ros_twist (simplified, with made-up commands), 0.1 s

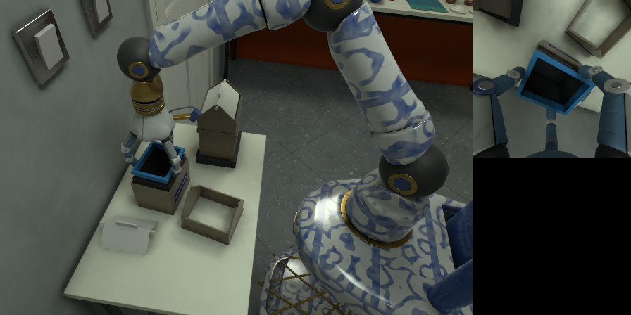R 572 48 134, 0 0 -100, -4 100 0, 95, tips 0 -55 147, 49 26 146, -49 26 146. Camera 290 451 656, 16 -66 -74, -95 -30 6

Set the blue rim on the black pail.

twist: {linear: {x: -0.003, y: 0.005, z: -0.023}, angular: {x: 0.00, y: 0.00, z: 0.00}}
gripper: {position: 0.080}
thumb: {thumb_x: 0.000, thumb_y: 0.000, thumb_z: 0.000}
index: {index_x: 0.000, index_y: 0.000, index_z: 0.000}
middle: {middle_x: 0.000, middle_y: 0.000, middle_z: 0.000}
